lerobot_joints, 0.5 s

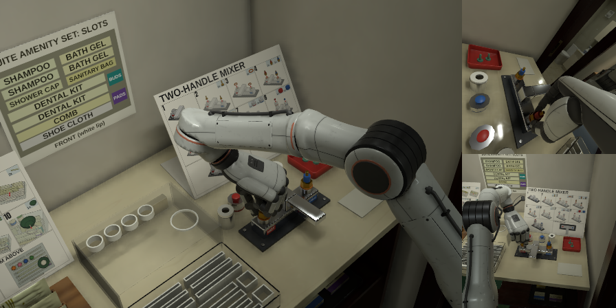R joints -12 38 73 -64 126 106, 614 26 83, 1 -1 -100, -72 -69 0, 9, tips 21 45 176, 22 87 177, 9 64 89, -14 60 80, -31 59 72. Torso joints 408. Base. Camera -11 595 964, 61 -47 -64, -64 -76 -6
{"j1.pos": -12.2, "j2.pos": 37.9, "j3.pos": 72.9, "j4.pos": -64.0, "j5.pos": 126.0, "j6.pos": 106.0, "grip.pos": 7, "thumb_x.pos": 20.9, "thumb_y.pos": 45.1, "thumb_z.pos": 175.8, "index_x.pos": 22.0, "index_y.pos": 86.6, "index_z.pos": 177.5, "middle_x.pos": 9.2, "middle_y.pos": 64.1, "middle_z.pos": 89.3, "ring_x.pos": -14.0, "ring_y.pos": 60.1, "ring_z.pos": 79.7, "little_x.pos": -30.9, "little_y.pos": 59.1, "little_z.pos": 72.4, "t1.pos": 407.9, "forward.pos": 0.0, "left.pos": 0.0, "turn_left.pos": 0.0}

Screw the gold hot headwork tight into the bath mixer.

{"j1.pos": -8.6, "j2.pos": 43.1, "j3.pos": 64.4, "j4.pos": -63.1, "j5.pos": 138.9, "j6.pos": 111.5, "grip.pos": 10, "thumb_x.pos": 21.0, "thumb_y.pos": 41.4, "thumb_z.pos": 176.2, "index_x.pos": 21.9, "index_y.pos": 90.2, "index_z.pos": 178.0, "middle_x.pos": 9.1, "middle_y.pos": 64.1, "middle_z.pos": 89.3, "ring_x.pos": -14.2, "ring_y.pos": 60.4, "ring_z.pos": 79.2, "little_x.pos": -30.3, "little_y.pos": 59.1, "little_z.pos": 72.4, "t1.pos": 408.0, "forward.pos": 0.0, "left.pos": 0.0, "turn_left.pos": 0.0}
